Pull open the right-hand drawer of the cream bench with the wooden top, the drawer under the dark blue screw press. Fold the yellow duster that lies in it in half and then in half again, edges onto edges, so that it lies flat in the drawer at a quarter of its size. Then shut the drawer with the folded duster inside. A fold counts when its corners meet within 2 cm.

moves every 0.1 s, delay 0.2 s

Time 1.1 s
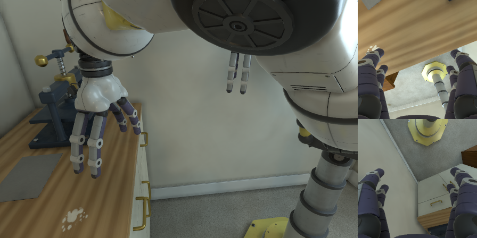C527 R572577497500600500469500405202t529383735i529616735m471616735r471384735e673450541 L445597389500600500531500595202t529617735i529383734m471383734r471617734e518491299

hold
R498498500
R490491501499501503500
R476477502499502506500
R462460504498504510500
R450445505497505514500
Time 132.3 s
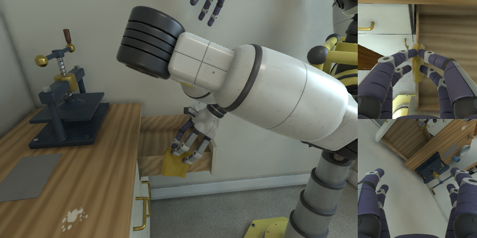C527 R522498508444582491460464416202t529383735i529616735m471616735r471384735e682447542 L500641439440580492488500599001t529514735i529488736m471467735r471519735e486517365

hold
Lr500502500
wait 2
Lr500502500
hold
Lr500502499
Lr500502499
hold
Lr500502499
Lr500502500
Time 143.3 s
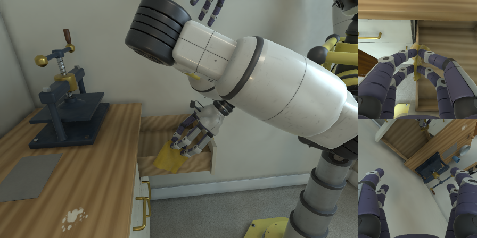C527 R522498508444582491460464416202t529383735i529616735m471616735r471384735e682448542 L500633439430571491487500599001t529514735i529488736m471483734r471509732e490511374

L499495500500500497500
L498489500501500494500e501491474
L497483499501500491500
L497480499501500489500
L497479500502500487500
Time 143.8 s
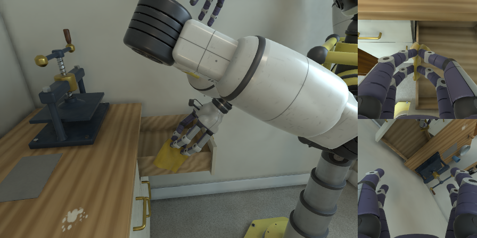C527 R521498508444582491460463416202t529383735i529616735m471616735r471384735e682447542 L499630439434575491487500599001t529514735i529488736m471483734r471509732e490508365

L496478500502500487500
L495474500502501487500
L494471501501502487500e504500455
L493466501502503486500e507500457
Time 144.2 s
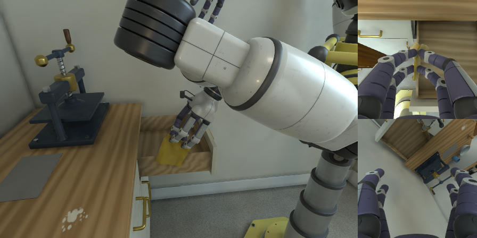C527 R522498508444582491460463416202t529383735i529616735m471616735r471384735e683447542 L499621439449585493488501599001t529514735i529488736m471483734r471509732e491508345

L492464503502503485500
L491466509501505486500
L489473517500508488500
L487487529500510492500
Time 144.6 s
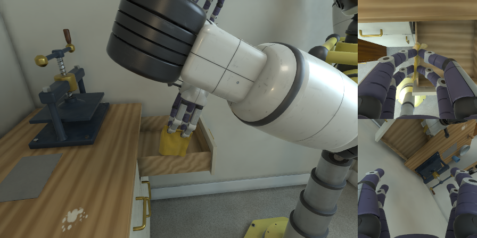C527 R522498508444582491460463416202t529383735i529616735m471616735r471384735e683447542 L497607440468595498493500600001t529514735i529488736m471483734r471509732e493509329

L485501537500512496500e494502525
L487518537500511500500e493503530
L489529531501509501500e492509526
L492537524501507501500e491513521
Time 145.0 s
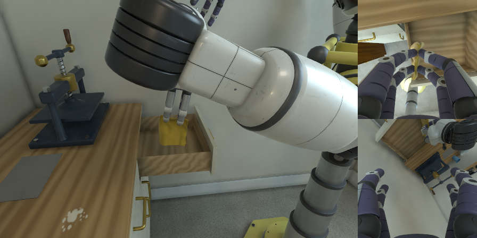C527 R521498508444582491460464416202t529383735i529616735m471616735r471384735e682447541 L491605454479598501510501599001t529514735i529488736m471483734r471509732e491510337

L493538518502505501500e492514515
L496532513
L497522508502502502500
L499511504
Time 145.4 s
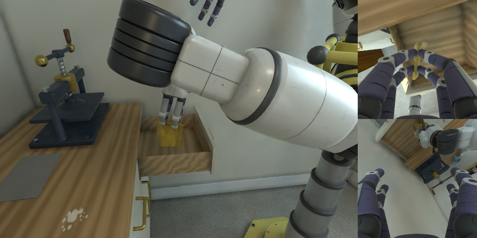C527 R521498508444582491460464416202t529383735i529616735m471616735r471384735e682447542 L488619463479598503517501598001t529514735i529488736m471483734r471509732e487515346

hold
hold
hold
hold
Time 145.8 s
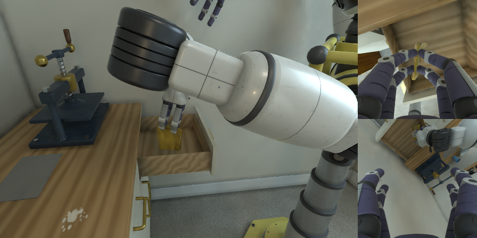C527 R522498508444582491460464416202t529383735i529616735m471616735r471384735e682447542 L488622464478597504519500598000t529514735i529488736m471483734r471509732e487517346

hold
hold
hold
hold
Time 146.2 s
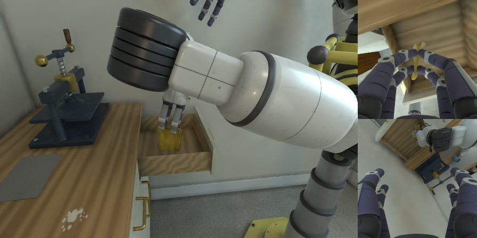C527 R522498508444582491460464416202t529383735i529616735m471616735r471384735e682447542 L488622464478597504519500598000t529514735i529488736m471483734r471509732e487517346

hold
hold
hold
hold
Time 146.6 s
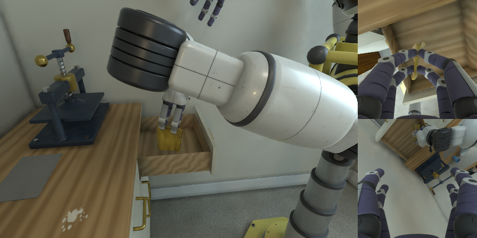C527 R522498508444582491460464416202t529383735i529616735m471616735r471384735e682447542 L488622464478597504519500598000t529514735i529488736m471483734r471509732e487517346

hold
L498500504500503499500
L496500508499506499500
L494500512499509499500
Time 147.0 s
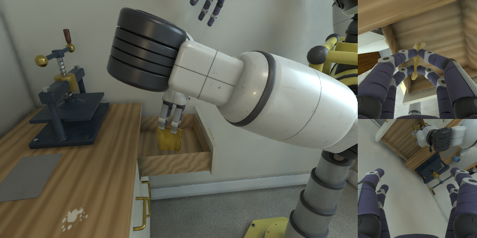C527 R522498508444582491460464416202t529383735i529616735m471616735r471384735e682447542 L487622464478597505520500598000t529514735i529488736m471483734r471509732e487517346

L493500516499512499500
L492499517499513498500
L492499518499513498500
L492500518500513498500
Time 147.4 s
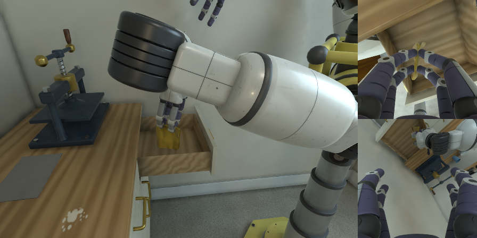C527 R522498508444582491460464416202t529383735i529616735m471616735r471384735e682447542 L485622469481598506534501594000t529514735i529488736m471483734r471509732e486519350

L492500517500513499500
L492500517500513499500e499503510
L492500518500513499500e500501512
L491499518500512499500e499504513
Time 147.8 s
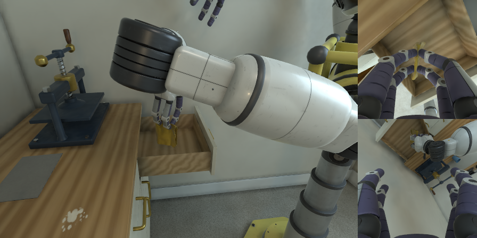C527 R521498508444582491460464416202t529383735i529616735m471616735r471384735e682447542 L482622477485599507551502586000t529514735i529488736m471483734r471509732e485521355

L492499518499512499500e498506512
L492499517499513499500e499505514
L492500517500513499500e499505514
L492500518500513499500e499505514
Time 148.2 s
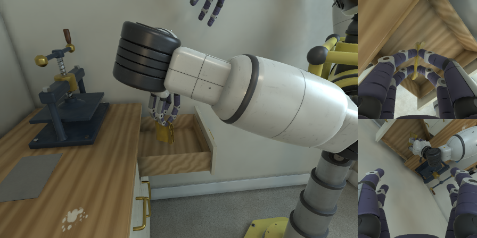C527 R522498508444582491460464416202t529383735i529616735m471616735r471384735e682447542 L478622485490599508568501573000t530514735i529488736m471483734r471509732e484523362

L492500517500512499500
L494500513500509499500
L495500509500506500500
L497500505500503500500
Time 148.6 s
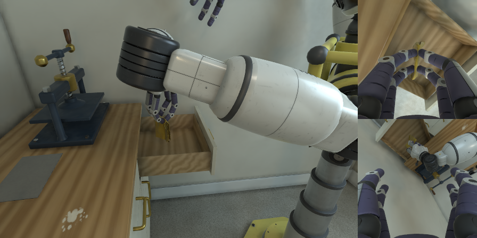C527 R522498508444582491460464416202t529383735i529616735m471616735r471384735e682447542 L475622491493599508579500561000t530514735i529488736m471483734r471509732e484525368

hold
L500500500501500501500
hold
hold
